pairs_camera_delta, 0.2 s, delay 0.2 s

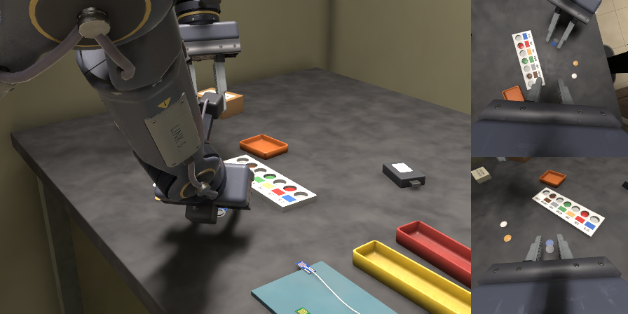R -20 60 810, 18 27 94, 98 6 -20, 30. L -41 -78 892, 11 99 -1, -97 11 -20, 30. Camera 393, -3 -92 -40

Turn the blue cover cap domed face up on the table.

R: position x=+0 y=+1 z=+1 grip=-4 | L: position x=+0 y=+0 z=+0
